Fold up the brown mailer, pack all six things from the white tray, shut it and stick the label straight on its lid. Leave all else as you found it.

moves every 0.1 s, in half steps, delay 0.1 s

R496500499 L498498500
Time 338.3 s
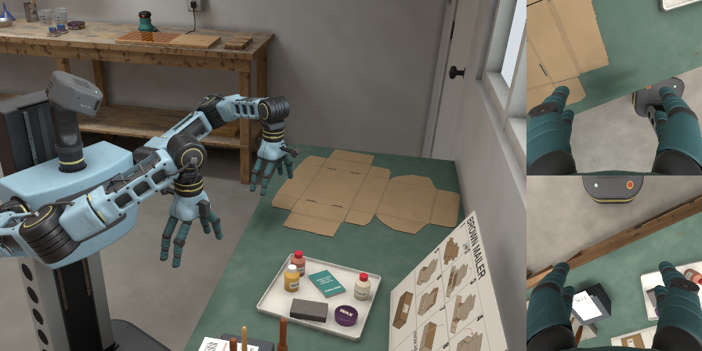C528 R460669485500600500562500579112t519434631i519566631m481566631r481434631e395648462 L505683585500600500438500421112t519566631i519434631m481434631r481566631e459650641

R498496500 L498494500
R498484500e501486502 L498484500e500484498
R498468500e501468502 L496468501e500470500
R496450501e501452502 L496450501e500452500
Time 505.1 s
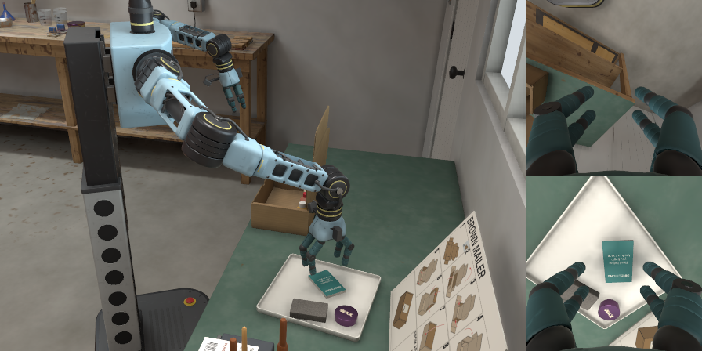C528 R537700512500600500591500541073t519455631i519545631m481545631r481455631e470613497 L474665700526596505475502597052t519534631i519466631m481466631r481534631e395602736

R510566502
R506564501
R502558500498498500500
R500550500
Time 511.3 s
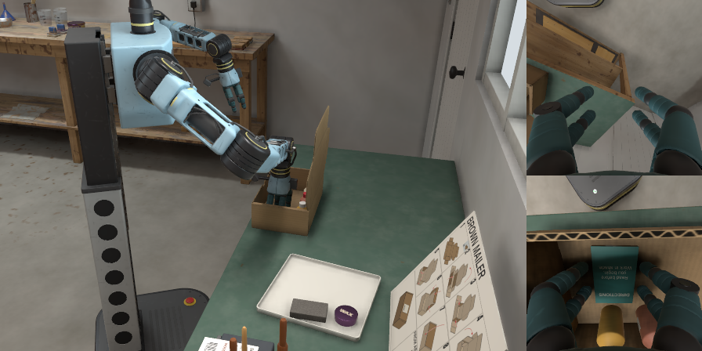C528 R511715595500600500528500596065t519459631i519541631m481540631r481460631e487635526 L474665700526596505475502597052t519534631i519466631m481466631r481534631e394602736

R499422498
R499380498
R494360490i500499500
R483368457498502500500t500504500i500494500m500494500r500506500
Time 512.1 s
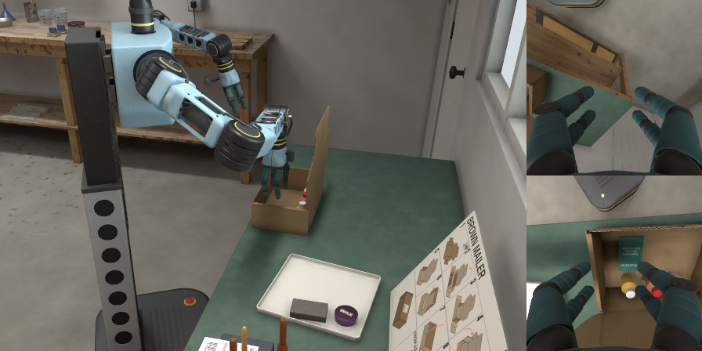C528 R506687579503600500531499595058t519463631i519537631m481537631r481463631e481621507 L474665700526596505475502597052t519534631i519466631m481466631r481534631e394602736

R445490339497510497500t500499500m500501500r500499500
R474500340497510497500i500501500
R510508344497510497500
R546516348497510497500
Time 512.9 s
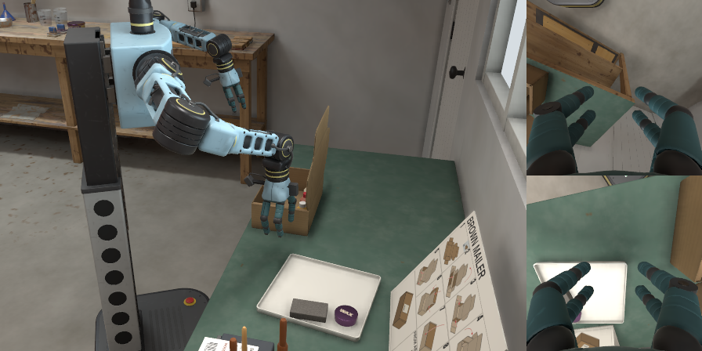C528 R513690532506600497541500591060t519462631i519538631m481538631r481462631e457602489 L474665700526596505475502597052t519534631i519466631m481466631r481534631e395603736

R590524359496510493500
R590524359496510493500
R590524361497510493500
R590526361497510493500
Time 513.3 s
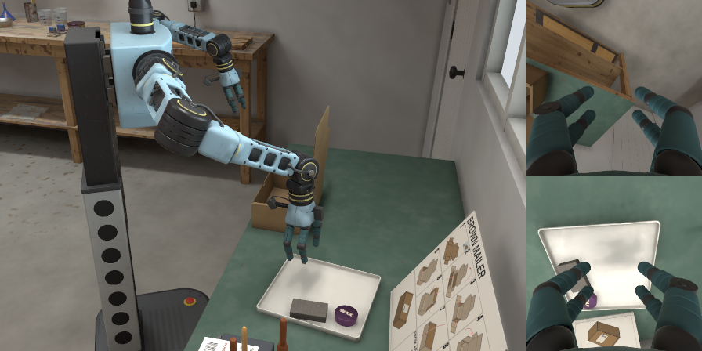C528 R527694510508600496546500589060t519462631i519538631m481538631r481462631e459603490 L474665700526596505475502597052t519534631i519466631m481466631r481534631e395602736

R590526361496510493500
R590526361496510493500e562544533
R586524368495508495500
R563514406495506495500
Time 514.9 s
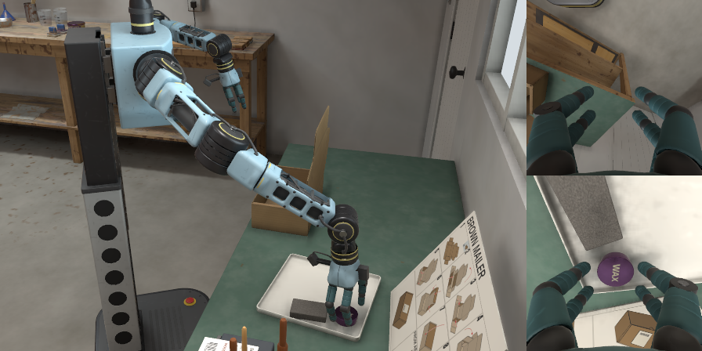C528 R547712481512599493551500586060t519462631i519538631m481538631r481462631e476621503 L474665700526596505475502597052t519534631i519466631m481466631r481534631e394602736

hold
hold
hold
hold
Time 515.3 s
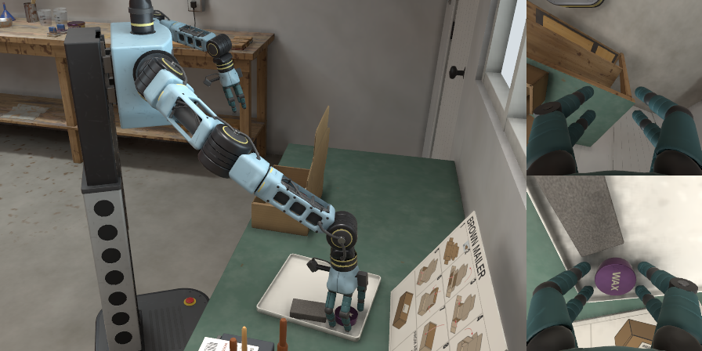C528 R547715481512599493551500586060t519462631i519538631m481538631r481462631e477622505 L474665700526596505475502597052t519534631i519466631m481466631r481534631e394602736

Rt500505500i500495500m500495500r500505500
hold
Rt500505500i500495500m500495500
Rt500505500i500495500m500495500r500505500
Rt500505500i500495500m500495500r500505500
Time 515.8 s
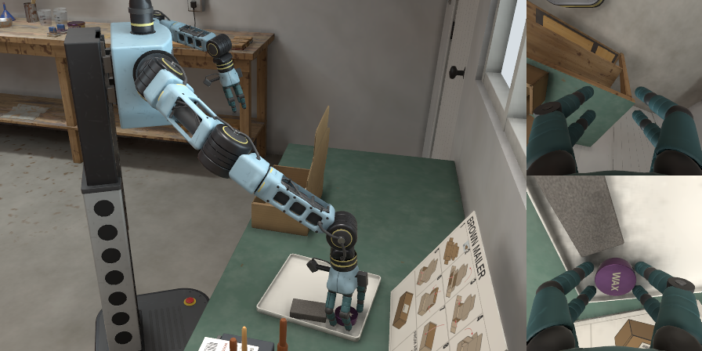C528 R547715481512599493551500586049t519467631i519533631m481533631r481467631e477622505 L474665700526596505475502597052t519534631i519466631m481466631r481534631e394602736

Rt500505500i500495500m500495500r500505500
Rt500505500i500495500m500495500r500505500
Rt500505500i500495500m500495500r500506500
Rt500501500i500495500m500495500r500506500
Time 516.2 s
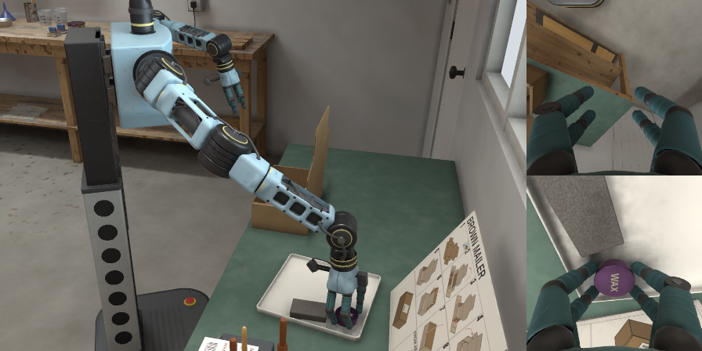C528 R547715481512599493551500586040t519473631i519529631m481528632r481473632e477622505 L474665700526596505475502597052t519534631i519466631m481466631r481534631e394602736

Rt500501500i500499500m500498500r500502500
Rt500505498i500492498m500492498r500507498
R498498500t500510497i500486496m500486496r500513496
Rt500509498i500487497m500487497
Rm500488497r500511497
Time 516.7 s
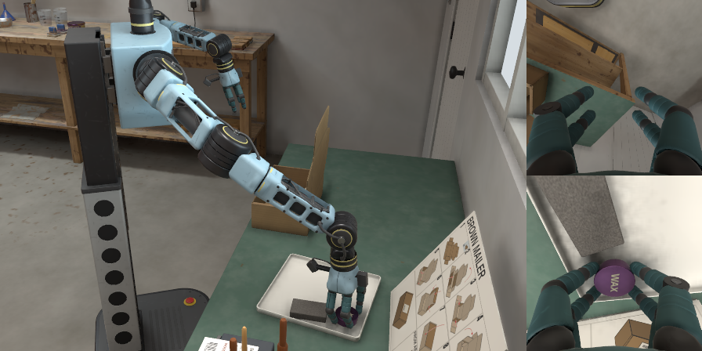C528 R547715481512599493551500586037t519474631i519527631m481526631r481475631e477622505 L474665700526596505475502597052t519534631i519466631m481466631r481534631e394602736

hold
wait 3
R498496501
hold
hold
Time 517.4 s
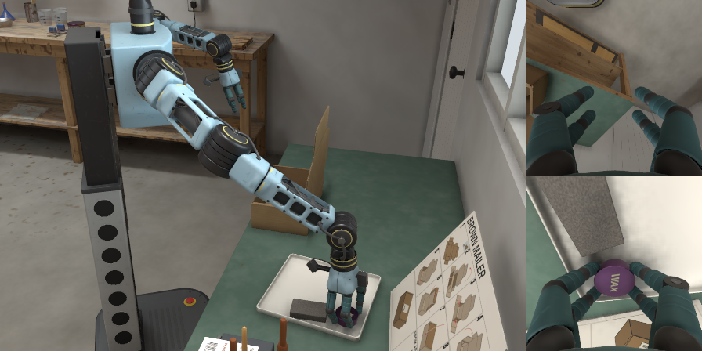C528 R547715481512599493551500586037t519474631i519527631m481526631r481475631e477622504 L474665700526596505475502597052t519534631i519466631m481466631r481534631e394602736

R498498501
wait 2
R496466507
R490436518
R469424554500496500500
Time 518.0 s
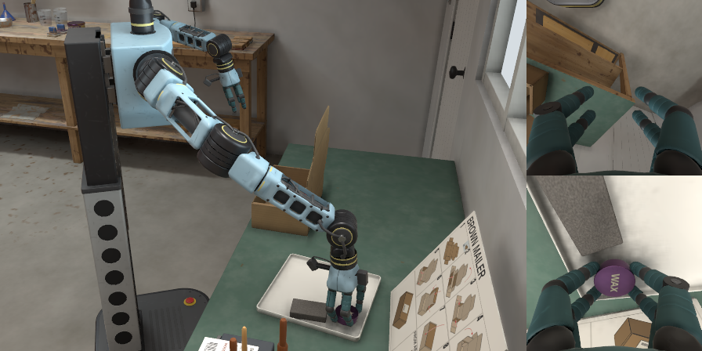C528 R547711482512599492551500586037t519474631i519527631m481526631r481475631e475619502 L475665700526596505475502597052t519534631i519466631m481466631r481534631e394602736

R443432595500494500500t499508498i500486496m500486496r500512497
R424446630502492500500t499509498i500484496m500485496r500514496
R416454647502490500500t499511497i500483495m500483495r500515495
R413458654502490500500
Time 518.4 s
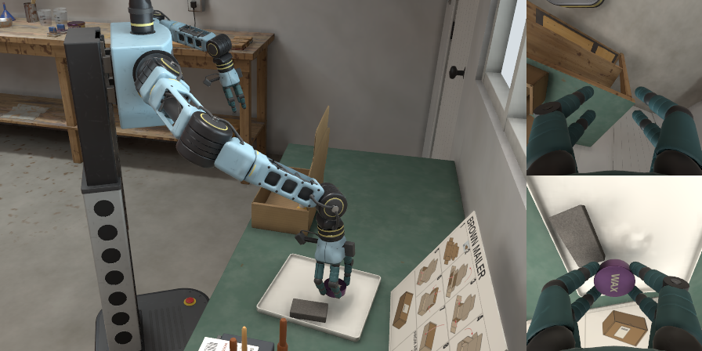C528 R538702498513599492548501588037t519474631i519527631m481526631r481475631e465609493 L474665700526596505475502597052t519534631i519466631m481466631r481534631e394602736

R412458656502490500500
R413458654502490500500
R413460654502490500500
R413460654501488502500
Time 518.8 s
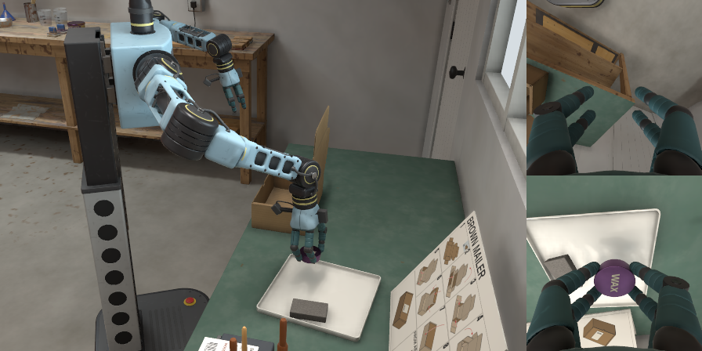C528 R525695523513599493543501590036t519475631i519527631m481526631r481475631e460605490 L474665700526596505475502597052t519534631i519466631m481466631r481534631e395603736

R413460654501488502500
R413460654501488502500
R417460655502490500500
R428466658502490500500e563546539
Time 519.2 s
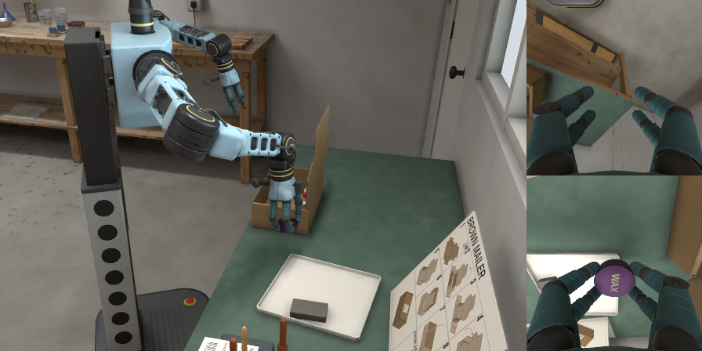C528 R512689547513599494538501593036t519475631i519527631m481526631r481475631e463607492 L474665700526596505475502597052t519534631i519466631m481466631r481534631e395603736

R448472662502490500500e586558561
R477484667502488500500
R506496670502488500500
R522514668500488500500
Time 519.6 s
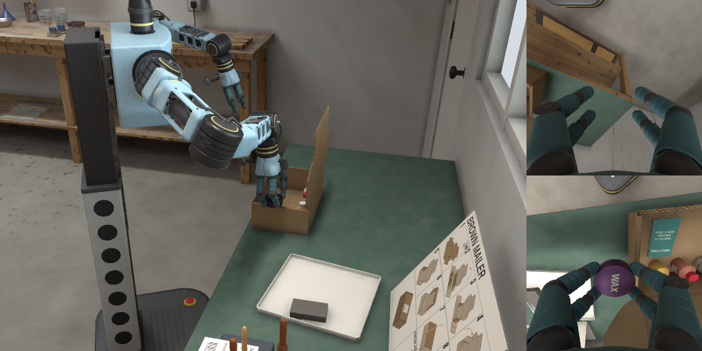C528 R507686573513599495532500595036t519475631i519527631m481526631r481475631e478618503 L474665700526596505475502597052t519534631i519466631m481466631r481534631e395603736

R530534655500490500500
R522562616
R512588571502496499500
R503604531
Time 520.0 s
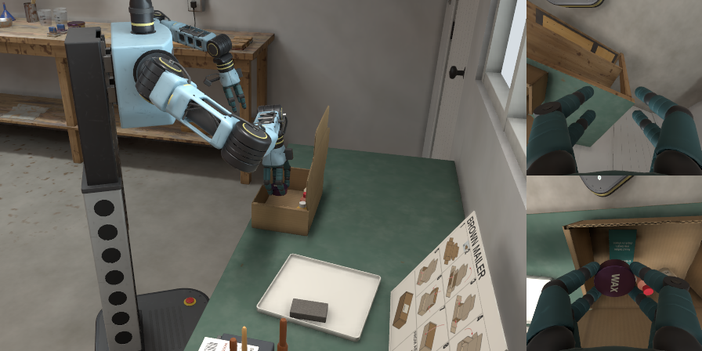C528 R511695593513599495528501596036t519475631i519527631m481526631r481475631e489628522 L475665701526596505475502597052t519534631i519466631m481466631r481534631e395602736

R500608510
R498592500
R499572498
R499546496
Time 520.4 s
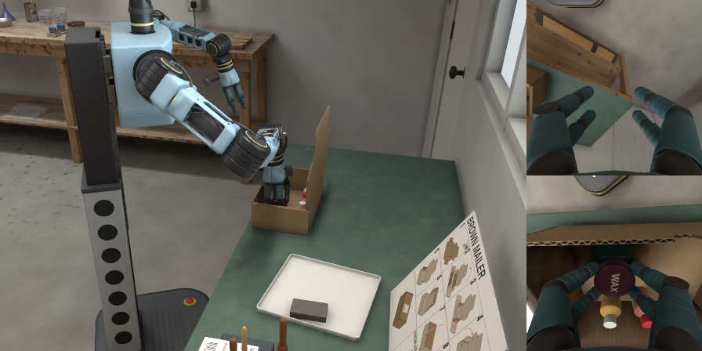C528 R511710595513599496528501596036t519475631i519527631m481526631r481475631e487634526 L474665700526596505475502597052t519534631i519466631m481466631r481534631e394602736

R499524496t499507499i500487497m500487497r500511498
Rt500503499i500496499m500496499r500504499
Rt500499500i500501500m500501500r500499500
Rt500497500i500503500m500503500r500497500
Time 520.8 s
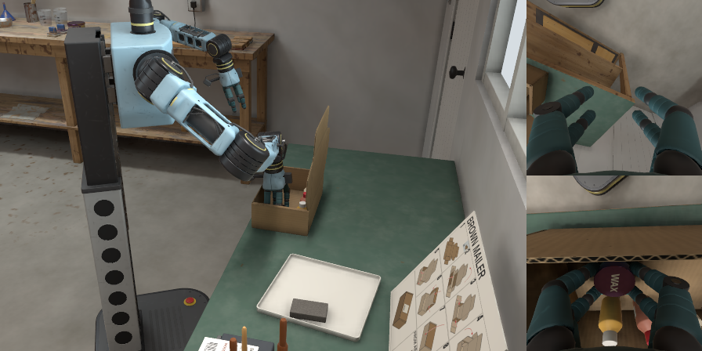C528 R511713595513599496528500596038t519474631i519528631m481527631r481474631e487636526 L474665700526596505475502597052t519534631i519466631m481466631r481534631e394602736

Rt500495500i500505500m500505500r500495500
Rt500494500i500506500m500506500r500494500
hold
Rt499498500i500501500m500503500
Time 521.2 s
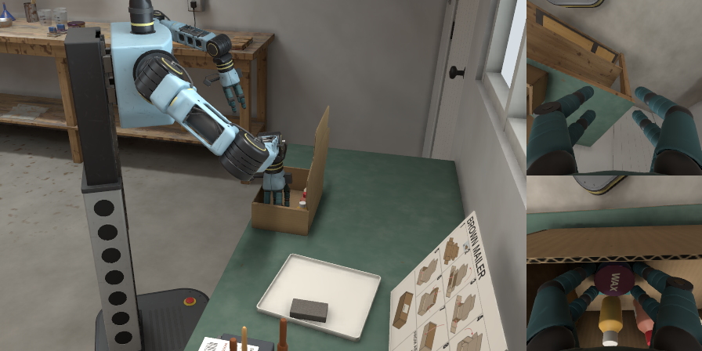C528 R511713595513599496528500596050t519468631i519534631m481532631r481469631e487636526 L474665700526596505475502597052t519534631i519466631m481466631r481534631e394602736

Rm500501500
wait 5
R499500498
hold
hold
R499462498e510480494
R499420496
R498376491
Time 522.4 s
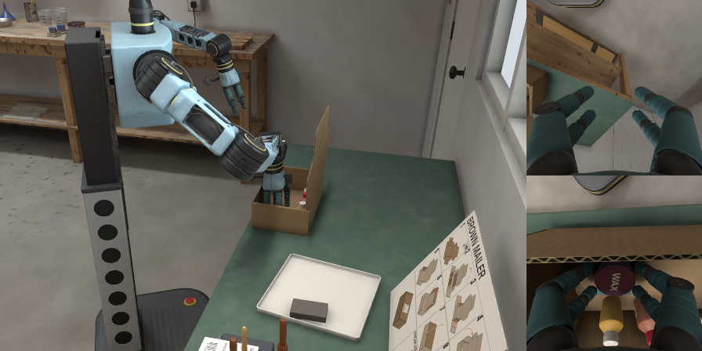C528 R511710595513599496528500596050t518467631i519533631m481533631r481467631e487633525 L474665700526596505475502597052t519534631i519466631m481466631r481534631e394602736

R493358476500504500500t500494500i500506500m500506500r500494500
R482378434501524502500t500482500i500518500m500518500r500482500
R472412391503546503500t500476500i500524500m500524500r500475500
R464450354505562505500
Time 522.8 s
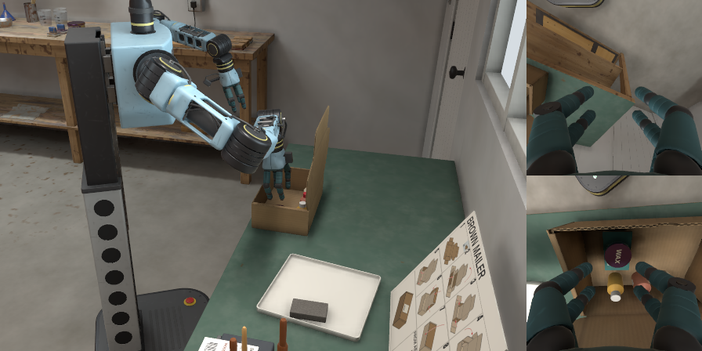C528 R510690590513599497534499594069t518457631i519542631m481542632r481458631e486625515 L474665701526596505475502597052t519534631i519466631m481466631r481534631e394602736

R464474336505570505500
R478492329505572505500
R495504326505572505500
R518514328503570505500
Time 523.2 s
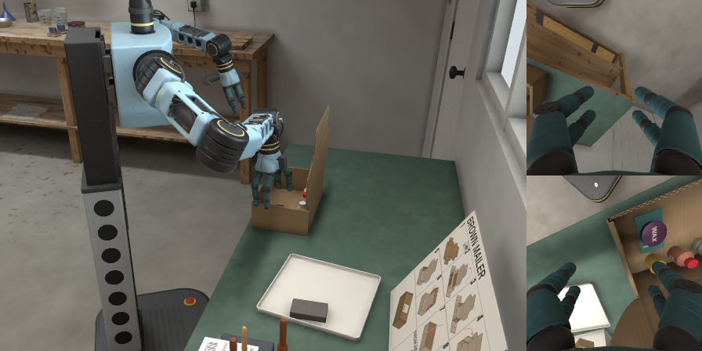C528 R505686565510599496565497576098t518443631i519557631m481557631r481442631e470613496 L474665700526596505475502597052t519534631i519466631m481466631r481534631e394602736

R533522331503568505500
R543526331503568503500
R547528332505568503500
R548528330505568503500
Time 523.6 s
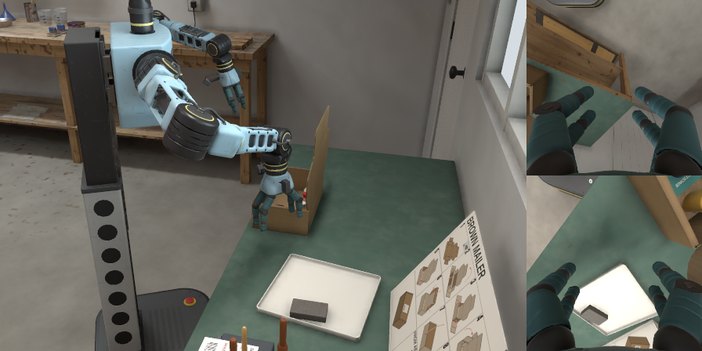C528 R511690538505600496589498546099t518443631i519557631m481557631r481442631e459603490 L474665700526596505475502597052t519534631i519466631m481466631r481534631e395602736

R548526330506568501500
R548526330504568501500
R548528330504568501500
R549528333503566503500
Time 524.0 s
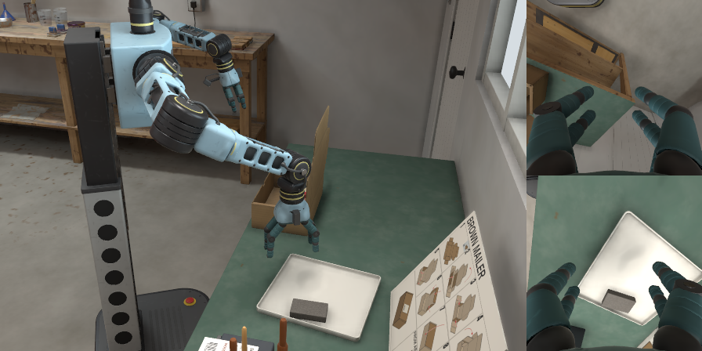C528 R518695512502600498599499511099t518443631i519557631m481558631r481442631e456601489 L474665700526596505475502597052t519534631i519466631m481466631r481534631e395602736

R545526342503562503500
R531518384502546500500
R515510434
hold
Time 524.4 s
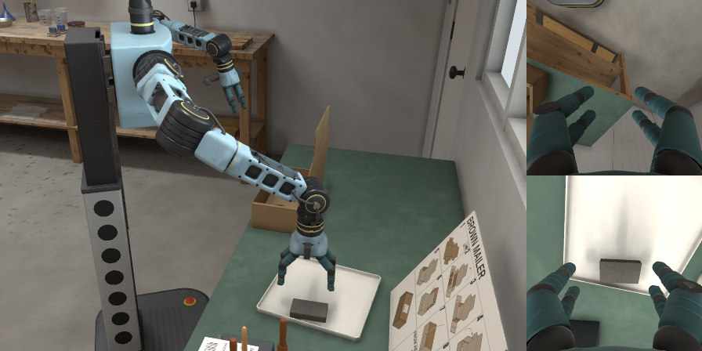C528 R525699489500600501598501479099t518443631i519557631m481558631r481442631e459605490 L475665700526596505475502597052t519534631i519466631m481466631r481534631e395602736

hold
hold
hold
hold
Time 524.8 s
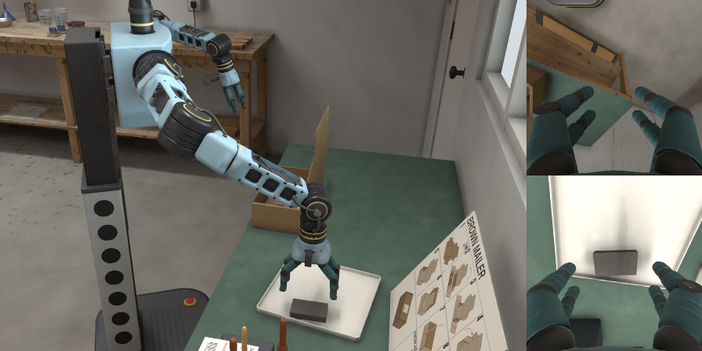C528 R526699487500600500597500477099t518443631i519557631m481558631r481442631e460605490 L474665700526596505475502597052t519534631i519466631m481466631r481534631e395602736

hold
hold
R499498504
hold
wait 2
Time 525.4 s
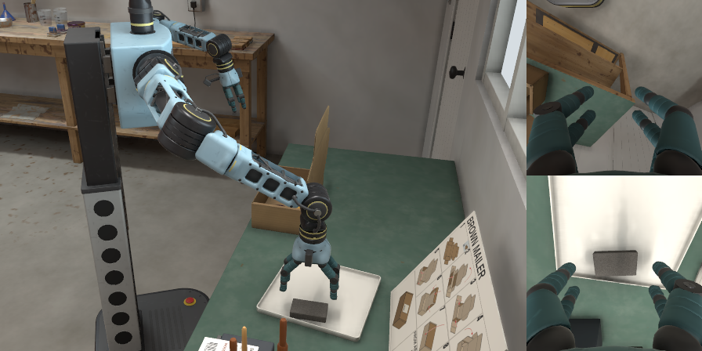C528 R526699487500600500597500477099t518443631i519557631m481558631r481442631e460605490 L474665700526596505475502597052t519534631i519466631m481466631r481534631e395602736

hold
R498526501
R498552501
R498564501
R498562500
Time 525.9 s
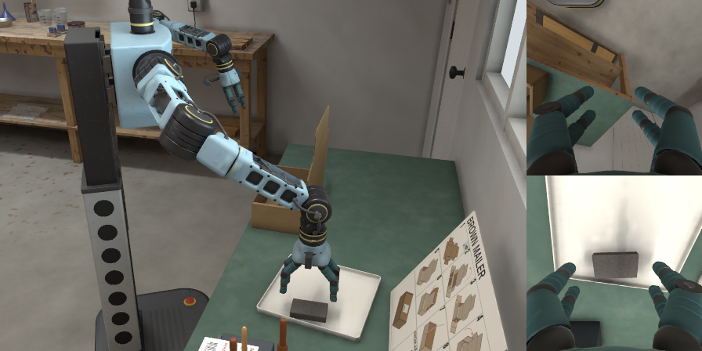C528 R526704487500600500597500477099t518443631i519557631m481558631r481442631e462608491 L474665700526596505475502597052t519534631i519466631m481466631r481534631e395602736

R498554500e523526514
R498548501
R498532500
hold
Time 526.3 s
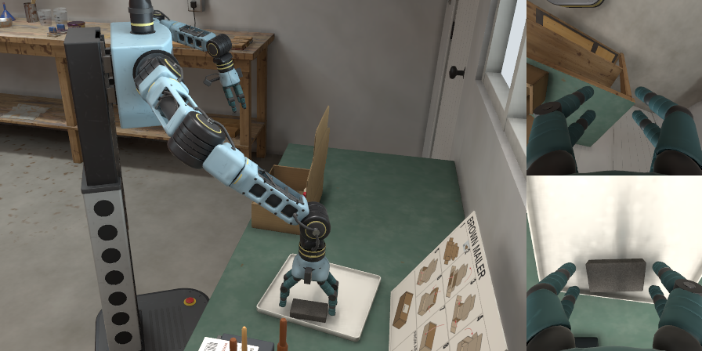C528 R526713487500600500597500477099t518443631i519557631m481558631r481442631e465612493 L474665700526596505475502597052t519534631i519466631m481466631r481534631e395602736

hold
hold
hold
Rt500506500i500495500m500495500r500505500
hold
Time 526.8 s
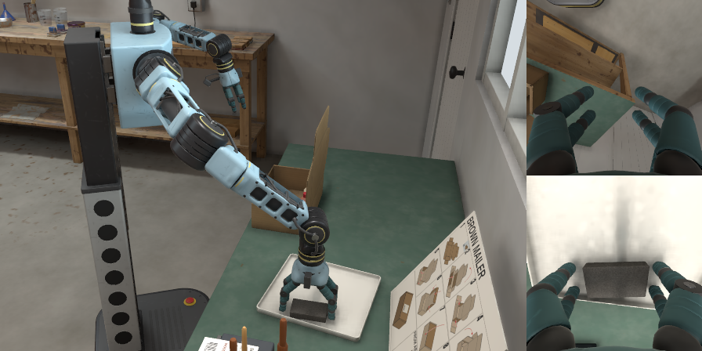C528 R526714487500600500597500477098t518443631i519557631m481557631r481442631e465612494 L474665700526596505475502597052t519534631i519466631m481466631r481534631e395602736

Rt500506500i500495500r500505500
Rt500506500i500495500m500495500r500505500
Rt500506500i500495500m500495500r500505500
Rt500506500i500495500m500495500r500505500
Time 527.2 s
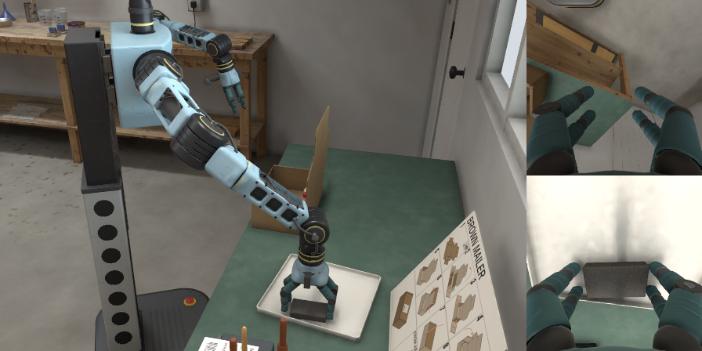C528 R526714487500600500597500477085t518451631i519552631m481552631r481448631e465612494 L474665700526596505475502597052t519534631i519466631m481466631r481534631e395602736

Rt500501500i500495500m500499500r500505500
Ri500500501r500505500
Rm500501500r500506500
Rt500506501i500493501m500493501r500506501
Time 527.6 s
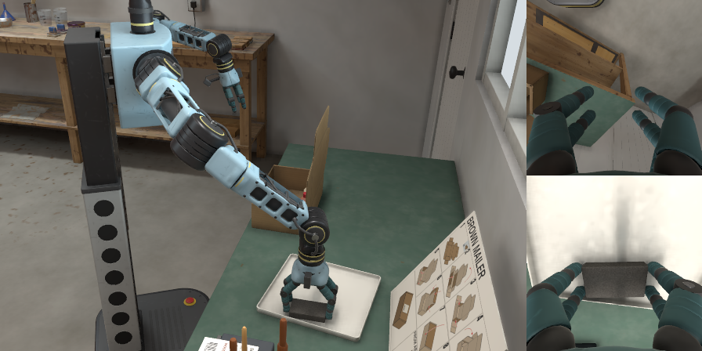C528 R526714487500600500597500477083t518452631i519551631m481552631r481453631e465612494 L474665700526596505475502597052t519534631i519466631m481466631r481534631e395602736

Rt500511501i500484501m500485501r500512501
Rt500514500i500478499m500479500r500518500
Rr500519500
hold
Ri500481500
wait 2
R497468503
R494438515500498500500
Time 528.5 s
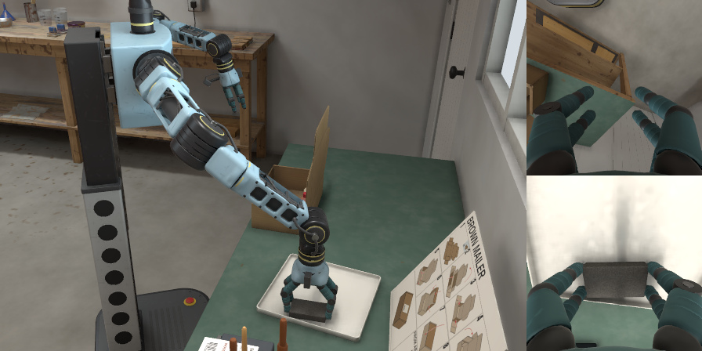C528 R526714487500600500597500477079t518454631i519549631m481550631r481454631e465612493 L474665700526596505475502597052t519534631i519466631m481466631r481534631e395602736

R483428556500482500500
R469436599500466500500
R458450636500454500500
R452458653500448500500
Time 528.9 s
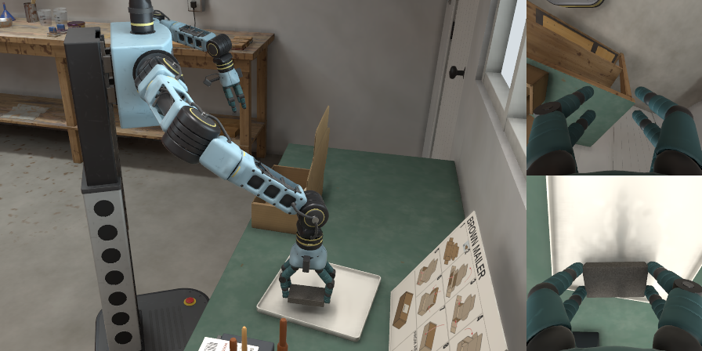C528 R523704496500600499599499487079t518454631i519549631m481550631r481454631e459605490 L474665700526596505475502597052t519534631i519466631m481466631r481534631e395602736

R451460659501446502500
R450462661501446502500
R448462660501444502500
R448462660502444500500
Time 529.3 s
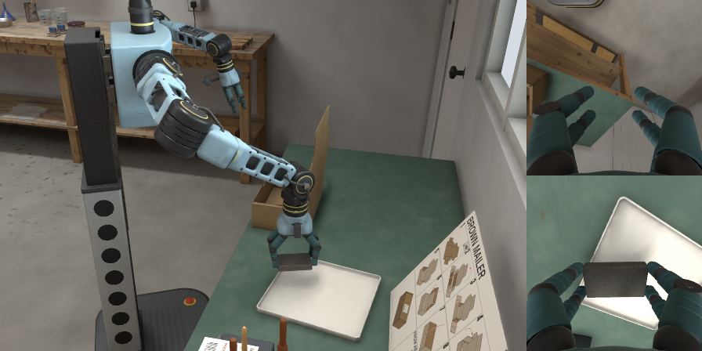C528 R516698521500600499599500516079t518454631i519549631m481550631r481454631e458604490 L474665700526596505475502597052t519534631i519466631m481466631r481534631e395602736

R448464662502444500500
R450464663502446500500
R456466662502446500500
R464470662502444500500e576558553
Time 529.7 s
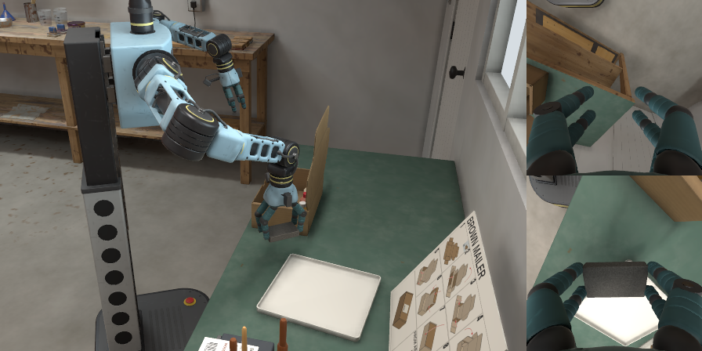C528 R508693546500600499590500545079t518454631i519549631m481550631r481454631e464609493 L474665700526596505475502597052t519534631i519466631m481466631r481534631e395602736

R485478663502444500500e592564573
R503488665500444500500
R519496667500444500500
R529502667500444500500
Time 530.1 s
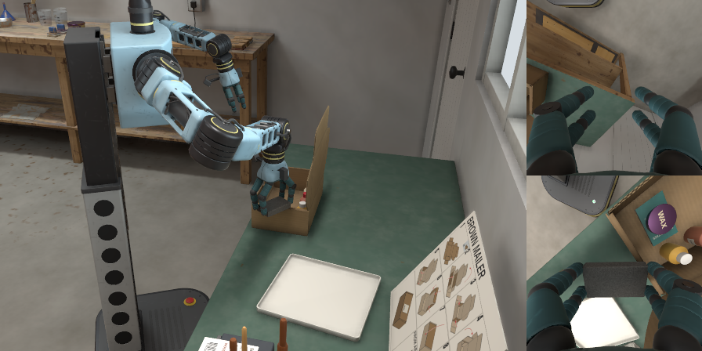C528 R506690572500600499572500569079t518454631i519549631m481550631r481454631e479620506 L474665700526596505475502597052t519534631i519466631m481466631r481534631e395602736

R533502666502444500500
R536504664502444499500
R534514662502444499500e563528650
R530528651502446499500
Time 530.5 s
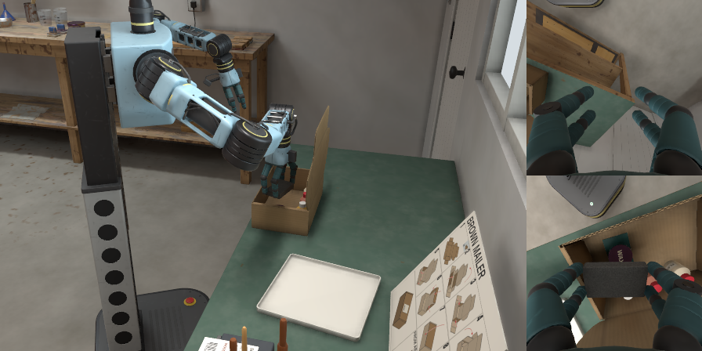C528 R512690598499600499548501588079t518454631i519549631m481550631r481454631e492628528 L474665700526596505475502597052t519534631i519466631m481466631r481534631e395602736

R525554615502460499500
R516580573
R506596534
R502600511
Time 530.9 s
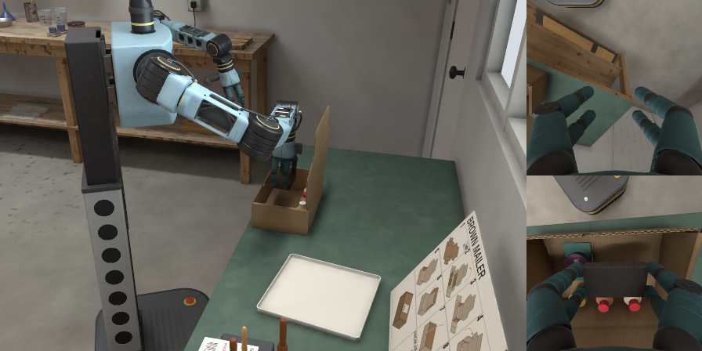C528 R516699616499600499528501596079t518454631i519549631m481550631r481454631e495632545 L474665701526596505475502597052t519534631i519466631m481466631r481534631e394602736

R500586500
R499568496
R499542496
R499522494t500509500i500485501m500486501r500514500
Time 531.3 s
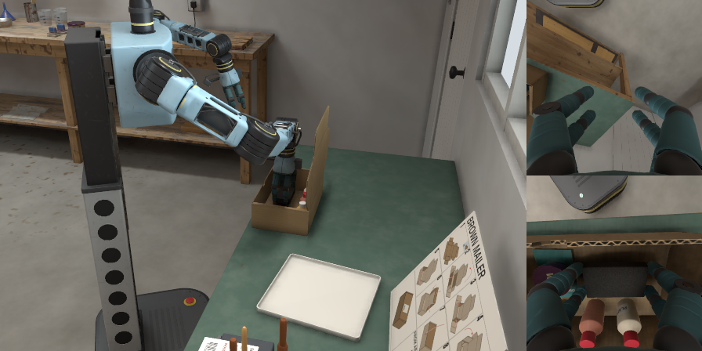C528 R516712617499600500528501596079t518454631i519549631m481550631r481454631e493637548 L474665700526596505475502597052t519534631i519466631m481466631r481534631e394602736

R499508496500500498500t500503500i500495500m500495500r500505500
Rt500499500i500501500m500501500r500499500
Rt500497500i500503500m500503500r500497500
Rt500495500i500505500m500505500r500495500
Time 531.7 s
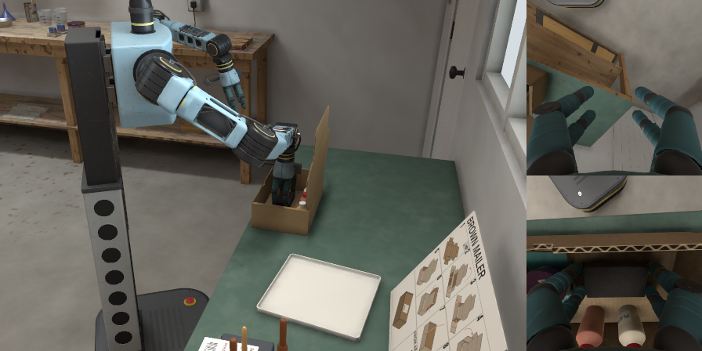C528 R516714617500600500528500596083t518452631i519551631m481552631r481452631e493637548 L474665700526596505475502597052t519534631i519466631m481466631r481534631e394602736

Rt500493500i500505500m500505500r500494500
Rt500495500i500502500m500502500
Rt500498500i500499500m500499500r500497500
hold
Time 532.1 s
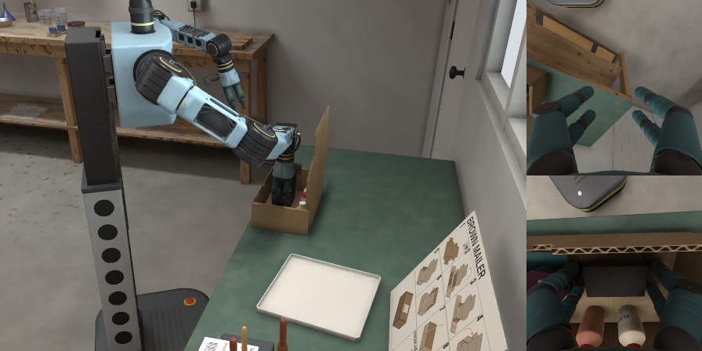C528 R516714617500600500528500596091t518446631i519554631m481554631r481446631e493637548 L474665700526596505475502597052t519534631i519466631m481466631r481534631e394602736

Ri500499500
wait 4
R499500496
hold
hold
hold
R499460498
R499420494t500506500i500494500m500494500r500505500
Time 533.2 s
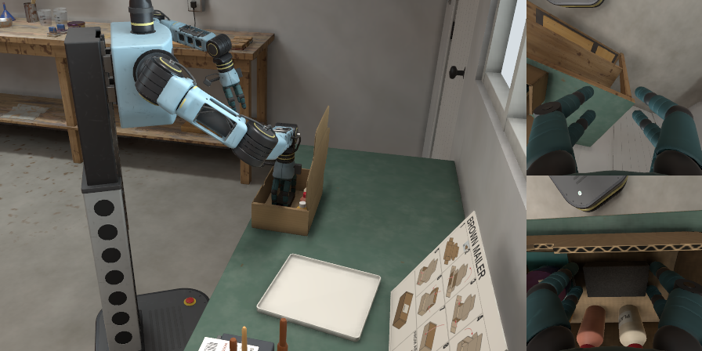C528 R516714617500600500528500596091t518446631i519554631m481554631r481446631e493637547 L474665700526596505475502597052t519534631i519466631m481466631r481534631e394602736

R494384472500492498500t500512500i500488500m500488500r500511500e520450451
R486372445500484498500t500512500i500488500m500488500r500511500
R479378407499474496500t500512500i500488500m500488500r500511500
R471394376497468495500t500506500i500489500m500489500r500511500
